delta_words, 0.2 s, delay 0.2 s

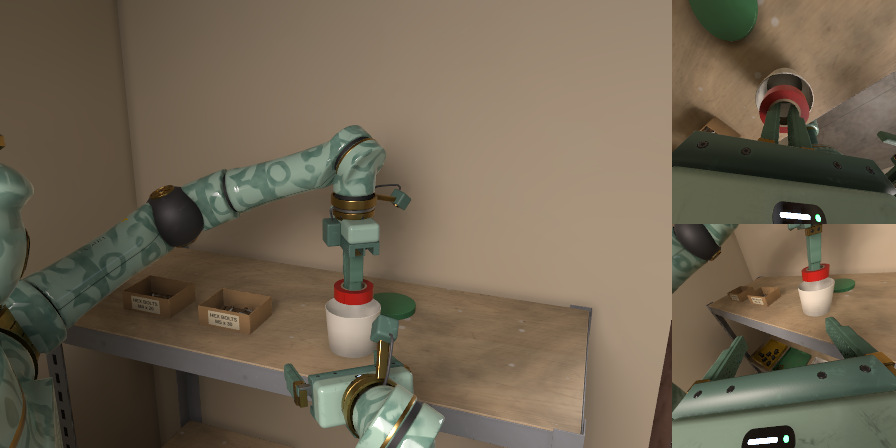R 1 431 726, -29 20 93, 95 0 30, 110. L 26 410 928, 0 100 1, 27 1 -96, 12. Camera 513, 0 31 95, 100 0 0

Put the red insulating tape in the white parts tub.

R right 0 tipaway 0 open 1 L down 5 open 7
